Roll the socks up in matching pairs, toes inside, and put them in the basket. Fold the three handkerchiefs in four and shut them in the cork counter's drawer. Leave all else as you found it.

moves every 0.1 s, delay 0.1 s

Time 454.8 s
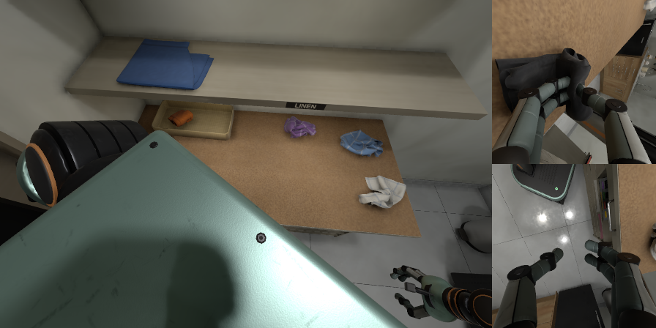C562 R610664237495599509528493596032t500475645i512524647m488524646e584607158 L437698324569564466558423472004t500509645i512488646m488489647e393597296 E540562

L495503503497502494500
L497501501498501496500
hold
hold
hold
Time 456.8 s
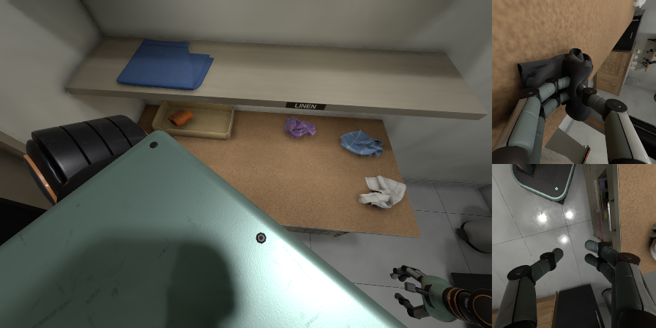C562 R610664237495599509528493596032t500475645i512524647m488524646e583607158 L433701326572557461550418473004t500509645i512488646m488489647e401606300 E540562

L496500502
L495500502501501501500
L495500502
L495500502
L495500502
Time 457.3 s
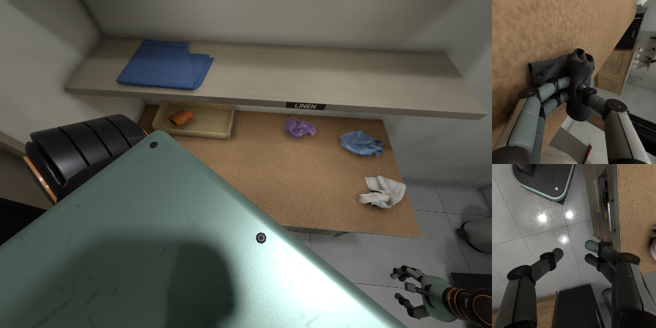C562 R610664237495599509528493596032t500475645i512524647m488524646e583607158 L431701328571558461551419472004t500509645i512488646m488490647e402606301 E540562

L495500502
L495500502500501500500
L496500502
L497499501
hold
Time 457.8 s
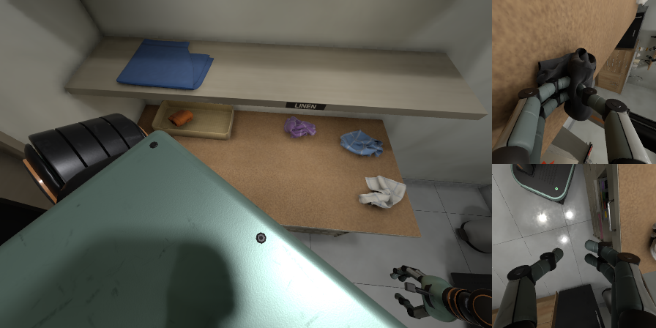C562 R610664237495599509528493596032t500475645i512524647m488524646e583607158 L429701329571558460551419472004t500509645i512488646m488489647e404607304 E540562

hold
hold
hold
L498500501503500505500
L496501502505500509500t500480489i500515494m500517492
L495501502506500510500t500495496i500503498m500503497
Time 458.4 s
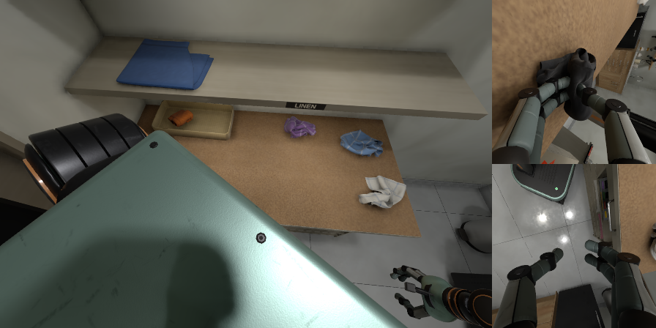C562 R610664237495599509528493596032t500475645i512524647m488524646e583607158 L428702329569560461553420471004t500509645i512488646m488489647e403606303 E540562

L495501502506500510500t500511499i500492500m500491499
L495500502506500511500t500514500i500489501m500488500
L496499502507500512500t500515501i500488501m500487500
L496499501507500512500t500511501i500493501m500493501
L496499501507500511500t500507500i500497500
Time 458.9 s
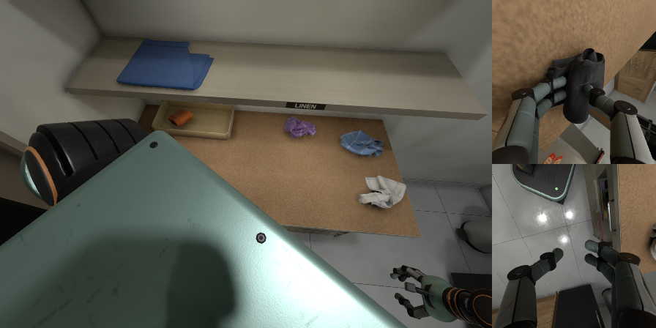C562 R610664237495599509528493596032t500475645i512524647m488524646e584607158 L425702331556577468567436463026t500522645i512479646m488479646e393596300 E540562

L496499501506500511500m500500501
L496499502506500511500m500501500
L496499502506500512500t500499500
L496499502507500512500i500501500
L497498501507500511500t500497500i500501500
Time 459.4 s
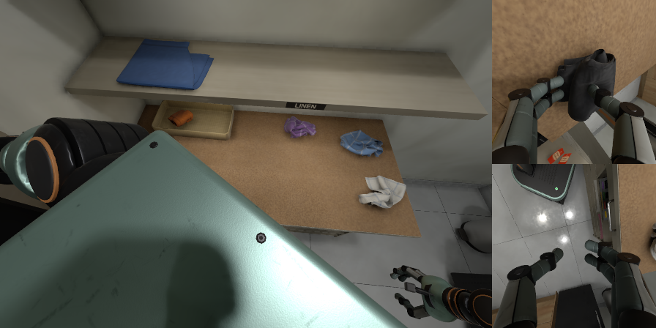C562 R610664237495599509528493596032t500475645i512524647m488524646e584607158 L423703332536591479579458456035t500529645i512476647m488477647e386584302 E540562

L498498500506500510500t500497500
L498498500506500510500t500497500
L499497501505500510500t500497500
L500495500503500509500
L500493500500500507500t500498500
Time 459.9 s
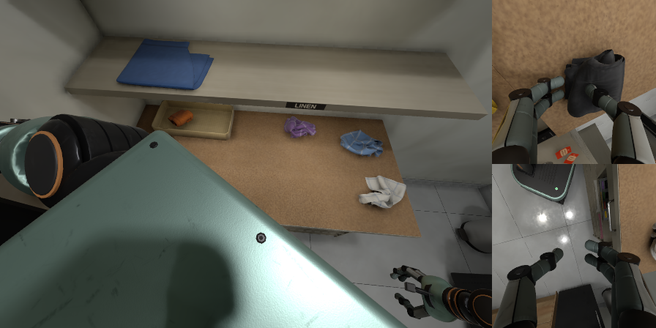C562 R610664237495599509528493596032t500475645i512524647m488524646e584607158 L421702333520597488585477452031t500525645i512477646m488477647e385579304 E540562

L500492500498500507500
L500492500498501507500
L501492500498501507500
L500492499498501506500
L501491499498500506500t500501500
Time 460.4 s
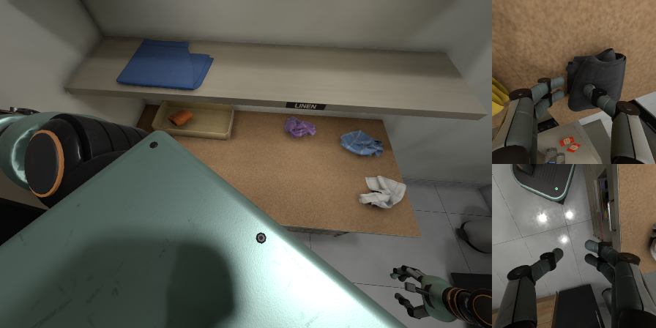C562 R610664237495599509528493596032t500475645i512524647m488524646e584607158 L421698333507599486587487452029t500523645i512477646m488477647e385576308 E540562

L501491499499500507500
L505493496501501507500
L509493494503501506500
L512493492505500506500
L512493492505500506500
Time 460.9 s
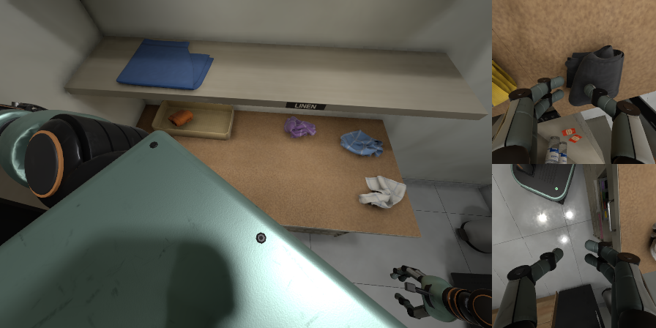C562 R610664237495599509528493596032t500475645i512524647m488524646e583607158 L423695332496599487587497451030t500524645i512477646m488477647e386575309 E540562

L512494492505500506500
L511494493506500506500
L512494493506500506500
L512494493505500506500
L512494493505500506500
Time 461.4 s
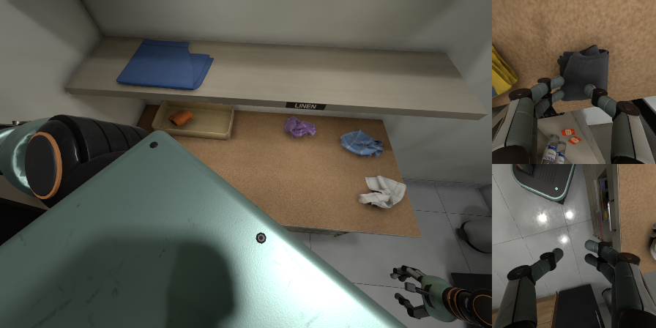C562 R610664237495599509528493596032t500475645i512524647m488524646e583607158 L429692329485599497587512451030t500524645i512477646m488477647e385582301 E540562

L511494492506501507500
L511494492506501507500
L511494493505500506500
L507495496
hold
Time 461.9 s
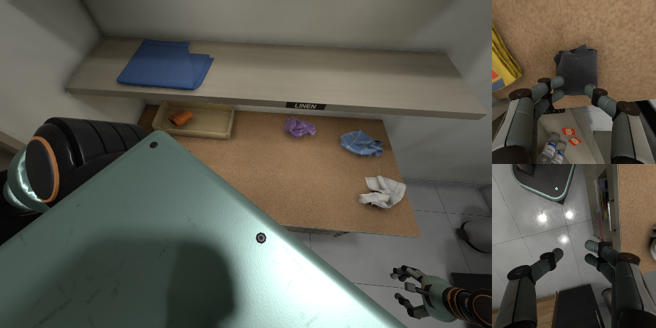C562 R610664237495599509528493596032t500475645i512524647m488524646e583607158 L435688325473596507584527453030t500524645i512477646m488477647e390597284 E540562

L500500500
L500501500500500500500
hold
hold
hold
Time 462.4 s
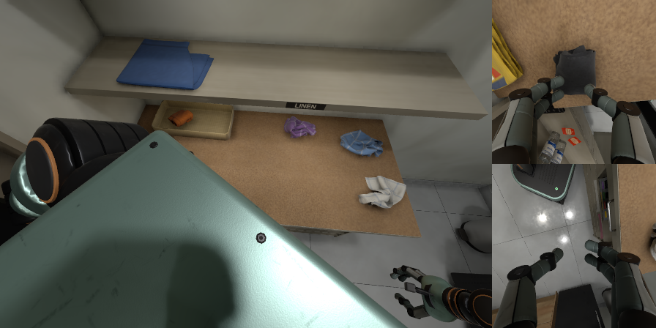C562 R610664237495599509528493596032t500475645i512524647m488524646e584607158 L436688325473596507584527453030t500524645i512477646m488477647e391597284 E540562

hold
hold
L500499499
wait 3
L503506500503498504500t500503500i500497500m500497500
L507511499506496507500
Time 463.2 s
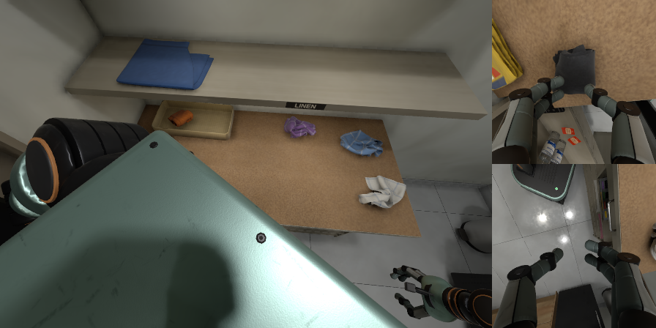C562 R610664237495599509528493596032t500475645i512524647m488524646e584607158 L436689325471595508584530454031t500525645i512477646m488477647e393600280 E540562

L510513498508495509500i500497500
L510513498508495509500
L510514498508495509500
L509514498507495509500
L505512499504497506500
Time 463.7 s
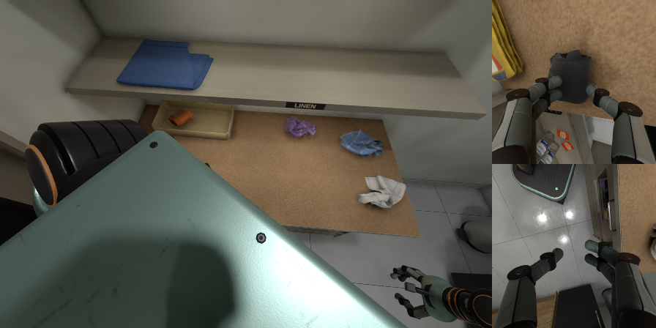C562 R610664237495599509528493596032t500475645i512524647m488524646e583607158 L440696325457589516582546466036t500527645i512474647m488474647e410615265 E540562

L500509500502499502500
L497508501
L497508500
L498507500
L499507501
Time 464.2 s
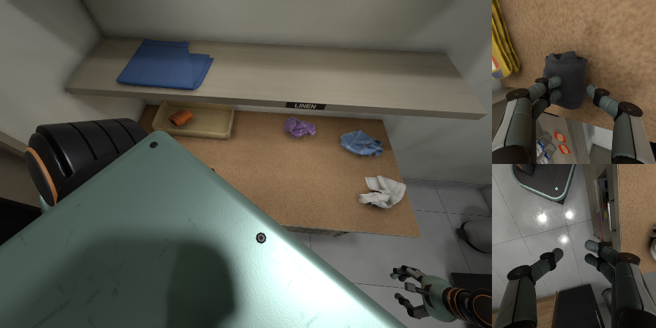C562 R610664237495599509528493596032t500475645i512524647m488524646e583607158 L440700325453587518581550469036t500527645i512474647m488474647e418619261 E540562

L499506501
L499504500
L499503500
L499503500
hold
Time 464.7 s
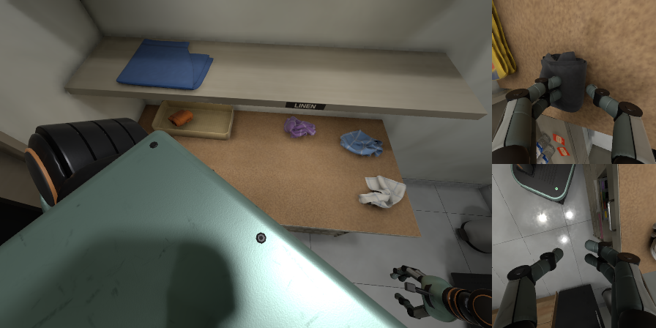C562 R610664237495599509528493596032t500475645i512524647m488524646e583607158 L440703325453587518581550469037t500527645i512474647m488474647e418620261 E540562

Lm500500499
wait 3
Lt500496500i500504500m500503500
L498501500t500495500i500505500m500504500
L498502500
L498502500t500495500i500505500m500504500
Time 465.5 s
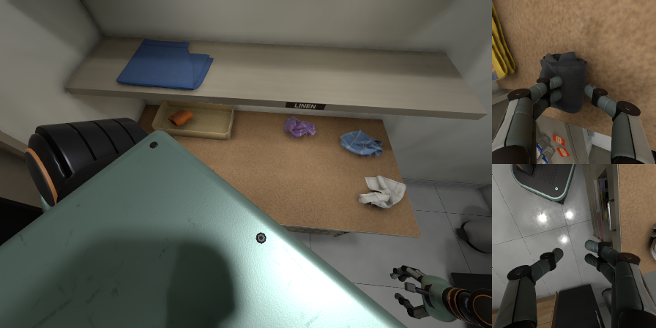C562 R610664237495599509528493596032t500475645i512524647m488524646e583607158 L440703325453587518581550469030t500523645i512477647m488476646e418620261 E540562

L498501500t500495500i500505500m500504500
L498501500i500505500
L498502500t500495500i500505500m500504500
L498502500t500495500i500506500m500504500
L498502500t500495500m500505500
